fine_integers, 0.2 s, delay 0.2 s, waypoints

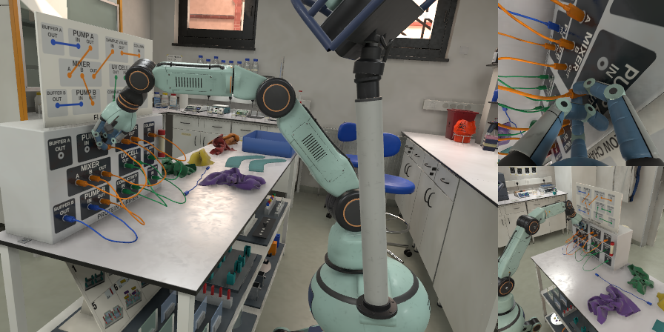R 676 150 239, 58 -8 -81, 81 -11 58, 20, tips 0 29 102, 10 -10 138, -11 -1 141. Base. Camera 10 928 455, 27 -93 -25, -95 -29 8
67551,14999,23925,19749,17176,5461,2015,0,2877,10227,964,-1018,13792,-1138,-114,14064,0,0,0

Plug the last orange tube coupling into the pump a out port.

67350,15131,23963,19619,17264,5534,1581,0,2870,10232,-772,-429,12997,856,-345,12850,20,1,1
